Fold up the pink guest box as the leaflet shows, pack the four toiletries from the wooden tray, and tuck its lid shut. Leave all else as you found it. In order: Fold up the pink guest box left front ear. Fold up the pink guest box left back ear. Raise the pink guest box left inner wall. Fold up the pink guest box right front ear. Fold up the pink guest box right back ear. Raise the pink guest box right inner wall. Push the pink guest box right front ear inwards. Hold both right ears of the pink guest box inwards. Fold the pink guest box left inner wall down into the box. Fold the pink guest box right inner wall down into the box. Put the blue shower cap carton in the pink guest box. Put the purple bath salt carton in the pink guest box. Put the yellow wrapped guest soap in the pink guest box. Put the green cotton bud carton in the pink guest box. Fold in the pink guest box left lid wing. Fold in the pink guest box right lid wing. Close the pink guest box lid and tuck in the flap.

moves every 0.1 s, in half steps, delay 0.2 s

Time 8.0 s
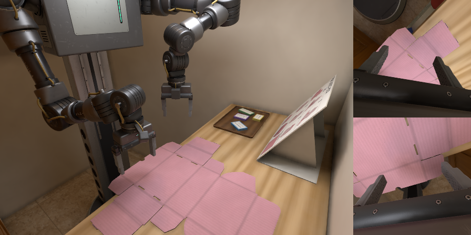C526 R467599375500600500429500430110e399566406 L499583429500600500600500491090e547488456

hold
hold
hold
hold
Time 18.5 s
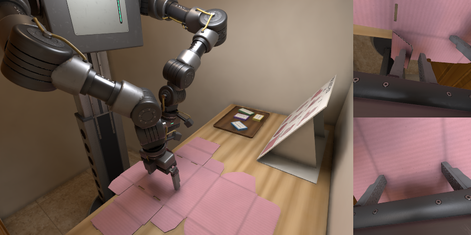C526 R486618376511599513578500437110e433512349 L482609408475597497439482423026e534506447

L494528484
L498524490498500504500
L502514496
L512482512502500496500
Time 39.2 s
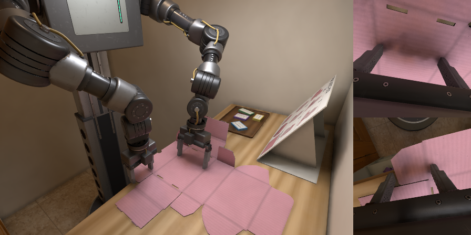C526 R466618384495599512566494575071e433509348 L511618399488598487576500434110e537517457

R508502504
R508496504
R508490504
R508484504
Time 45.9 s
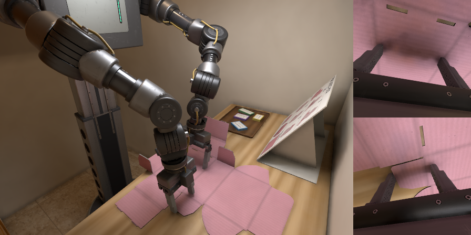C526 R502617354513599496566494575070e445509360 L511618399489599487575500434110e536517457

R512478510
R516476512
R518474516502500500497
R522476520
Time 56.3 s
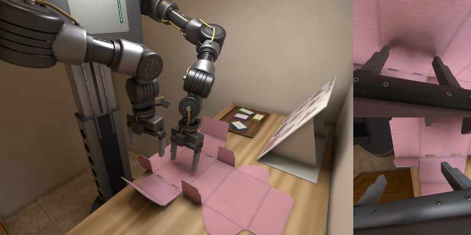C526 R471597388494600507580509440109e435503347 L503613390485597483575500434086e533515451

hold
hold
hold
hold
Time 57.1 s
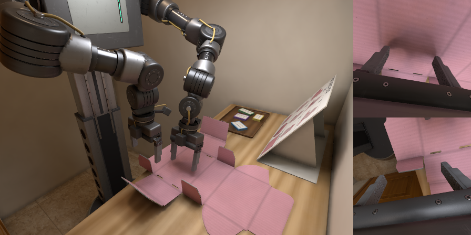C526 R470599389493600506575509435109e435505348 L503614390485597483575500434086e533515451

hold
hold
R500458500e510452490
R500418498500496500500e518408484
R500406490500488498500e514396482
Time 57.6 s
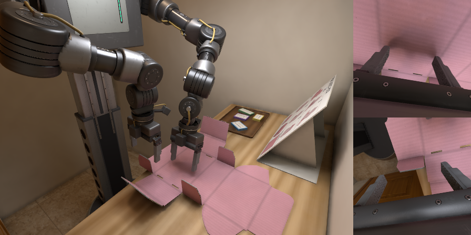C526 R470598389493600506575509434109e435502347 L503614390485598483575500434086e532516451

R498424482500476498500e504418484
R498446470502464498500e492442482
R497462458502454496496
R497482448502444494500
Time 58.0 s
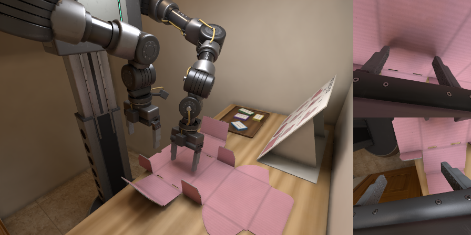C526 R470581386494600505582508443109e436484343 L503614390485597483575500434086e533516451

R497494442500436494494 L502498504500504500500
R499500442500432494500 L516484534502516496500
R499500442500430492500 L533470562502528492503
R499500442500430492500e470480478 L539466569502530490500
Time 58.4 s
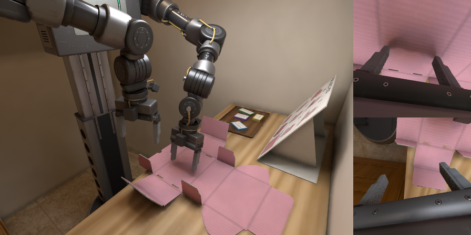C526 R469578376496600504598505480103e431479339 L503613390485598484574500433086e534515452

R497498442500430492496e472476478 L533474560502522492511
R497500440500430494500e474480482 L525484540504510496500
R497502442500432494500e474484480 L518496520504496498513
R497512446502438494500e476494484 L506512488504476502500
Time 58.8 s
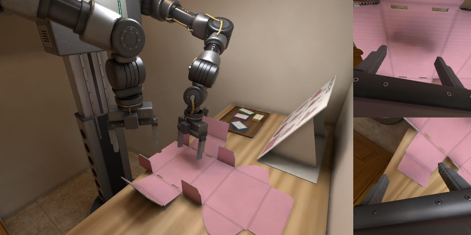C526 R469578364499600503596500529099e425475334 L510607403489599487561497421097e543509460

R499522452502444492497e478502486 L496524468502462506500
R498540462500456494500 L494520470502470506500
R498558472500466496500e490544496
R500578484500478498500e496572502
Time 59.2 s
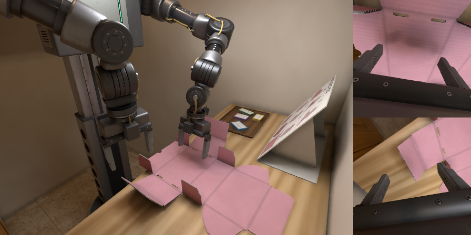C526 R469581354503600504575495566096e421476332 L511610400489599487574500433110e540512458

R500592492 L500500500498500500500
R500604498498496498500
R500604500 L500500500
R500568500
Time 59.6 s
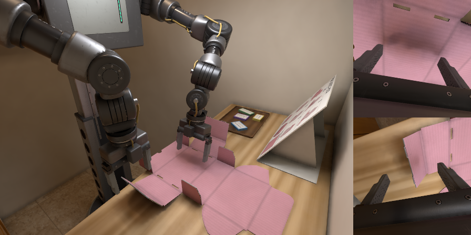C526 R468597350503600504566495575096e421491334 L511610400489598487576500435110e540512458

R498528500
hold
hold
hold
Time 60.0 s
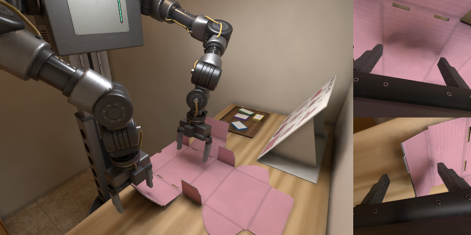C526 R468609350503600504565495576096e422497336 L511610400488598487576500435110e540512458

L500518500
L500536500
L498540502
R500500500 L500528500
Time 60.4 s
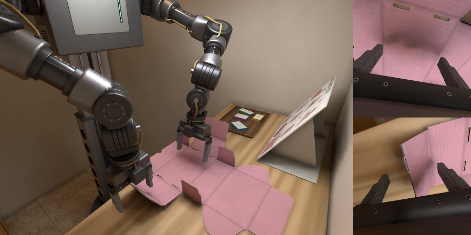C526 R468609350504600504565495576096e422497336 L511612400488598487576500434110e539514458

L500520500
L500520500
L500520500
L500526500
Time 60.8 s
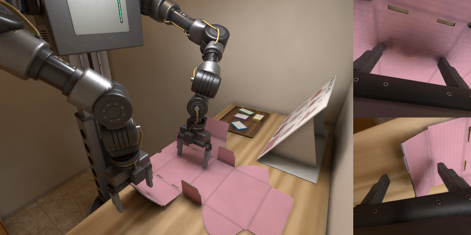C526 R468609350504600504565495576096e422497336 L511618400488598487576500434110e537517458

L500528500
hold
hold
hold
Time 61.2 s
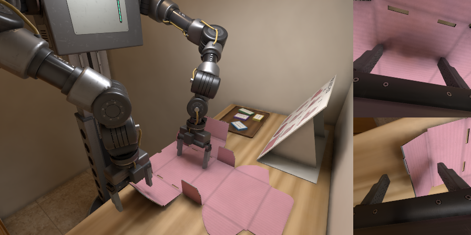C526 R468608351504600503565495576096e422497336 L511618400489598487576500434110e536517457

hold
R508530498
R510556500502500502500
R508558502
R510536498
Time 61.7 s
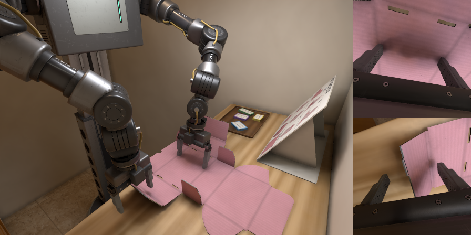C526 R468614351503600504565495576096e423501338 L511618400489599487576500434110e536517457

R510518502
R510512506
R510506508
R510504506
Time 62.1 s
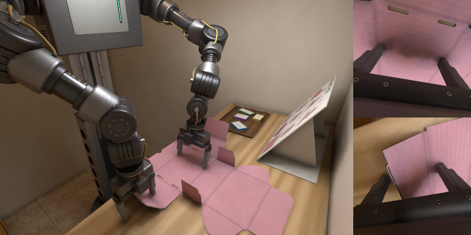C526 R470618352503600504565495576095e425505341 L511618400489599487576500434110e536517457

R508502504
R506498500
R504492498
R504488496
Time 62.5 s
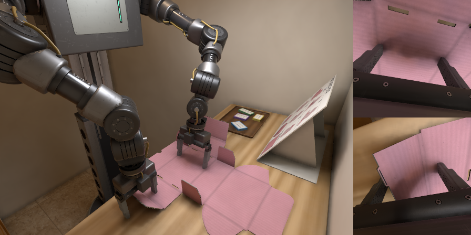C526 R471618353503600504565495576096e426505341 L511618400489599487576500434110e536517457

R506484498
R506480500
R508472502
R510468504
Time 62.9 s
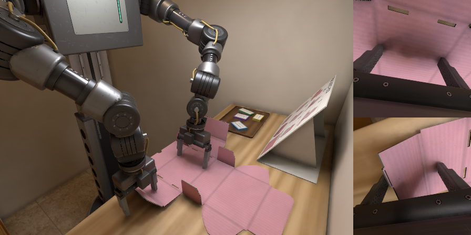C526 R471614354503600504565495576096e426503340 L511618400489599487576500434110e536517457

R514468508
R518468512
R520472516
R522476518
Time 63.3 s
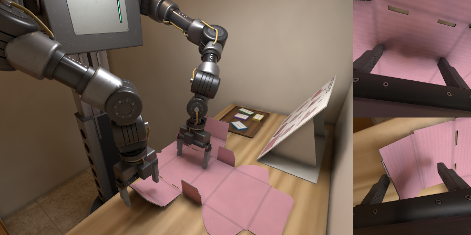C526 R473607356503600504565495576096e426498339 L511618400489599487576500434110e536517457

R522482520
R522486520502500500492
R522494520504500496500
R522502518508500494484
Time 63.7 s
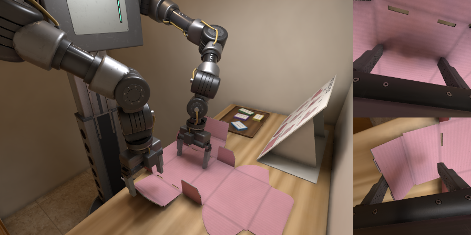C526 R477603360504600504565494576096e429495340 L511618400489599487576500434110e536517457

R522508518512500492500
R522514518512500492494
R514524510510500492500
R508532502
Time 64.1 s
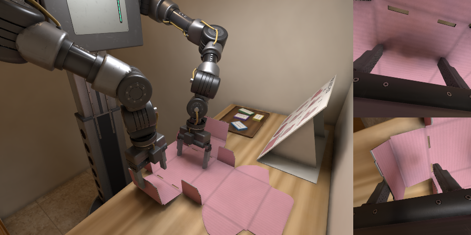C526 R480603365509599510565486575074e429497340 L511618400489599487576500434110e536517457

R502538496504500498500
R502534496502500500496
R502512496
R504486498
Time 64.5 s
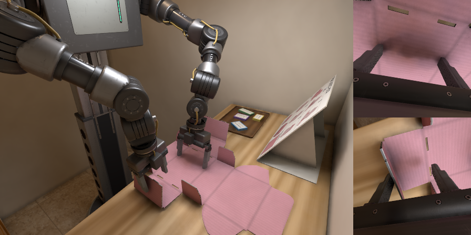C526 R481609365511599513564483575070e428502341 L511618400489599487576500434110e536517457

R510466504502500498500
R516458510504500496500
R520456518508500494500
R526456522510500494494
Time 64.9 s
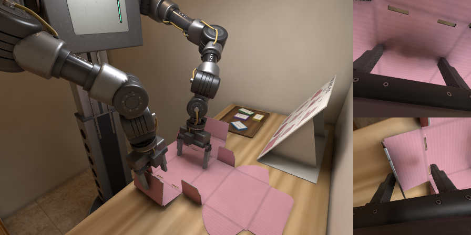C526 R482602366513598514564481574070e427499339 L511618400489599487576500434110e536517457

R528460526514500492500
R534466530514500490490
R536474534516500488500
R543480541518500486500
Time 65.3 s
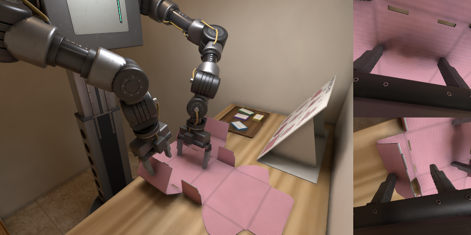C526 R486595371518596521563472573060e425495338 L511618400489599487576500434110e536517457

R545490545520500484500
R541492541518500486500e500518504
R516476510506506500500e504484498
R492454478490514514505
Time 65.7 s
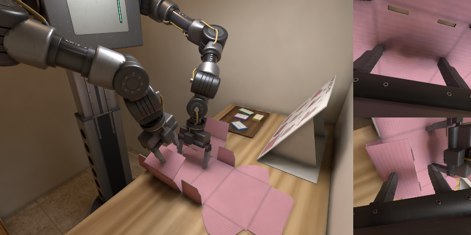C526 R494591381528591532559458568060e425498338 L511618400489599487576500434110e536517457

R478444466484524524500
R476452476484534528514 L500526500
R474468490490544528500 L500516500
R474484500492554528509 L500506500e502496500
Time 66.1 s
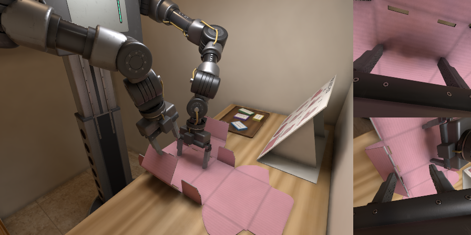C526 R491581377520596521574471561074e428488337 L511618400489599487576500434110e536517457

R468500510496560526500 L500492500
R466510518498564522508 L498478498500500500488
R460516525498564522500 L484476482498500502500
R462516524498564520509e514516514 L466484462496500504476
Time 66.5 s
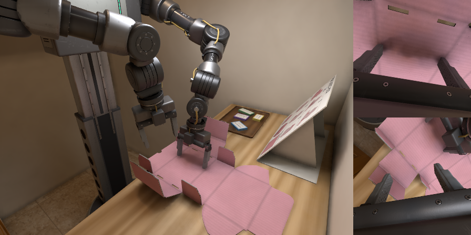C526 R485580379509599513596487527091e431488339 L511616399489599487576500435110e538515457

R462524524498564520500 L457494451494500506500
R464532522498566518504 L461496453494500504500
R466546520496566518500 L476498470
R468556520494566516504
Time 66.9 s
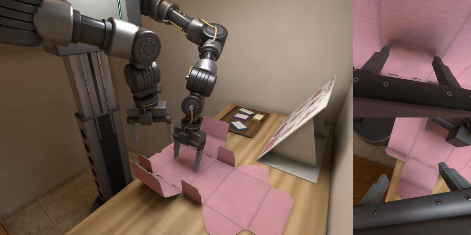C526 R477584384501600510598501482104e433493342 L504614391486598484576500435086e534516452

R470566522492566516500e510552526
R472568520492562514500e514538526
R482546512494540508500e512518518
R494518504e506506508
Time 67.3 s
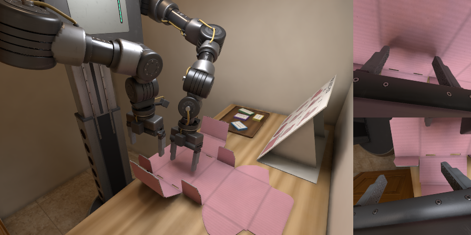C526 R471597388494600506579509440108e435502347 L502614390486598483576500434086e533516451

R500502500500502500500e500498500
hold
hold
R498532500 L500506500
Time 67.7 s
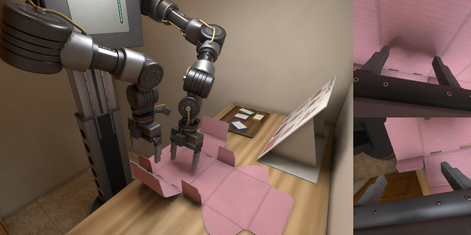C526 R470599388493600506575509435108e436503348 L502614390486598483576500435086e533516451

R496564500 L500512500
R498576500 L500520500
R506558496 L498522500
R514532490 L498522500
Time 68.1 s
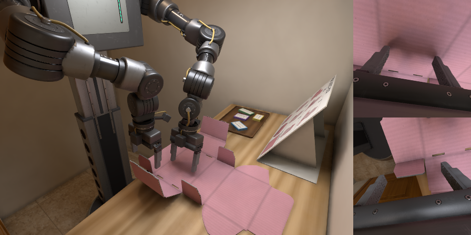C526 R470608388492600506575510435108e435509350 L502616390486598483576500434086e532517451

R520508484 L500518500
R522490484 L500520500
R520482482498500496500 L500528500
R526476478496500492500
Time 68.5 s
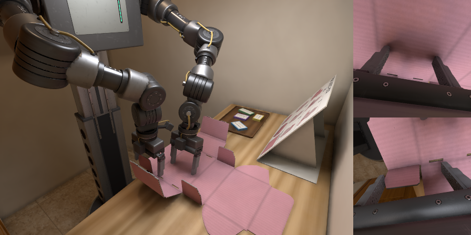C526 R472612387492599506575510435110e436511352 L502618390486597483576500435086e530518451

R530470474492502490500
R534468470490502488500
R538470466488500486500
R494518504504500504500 L504504496
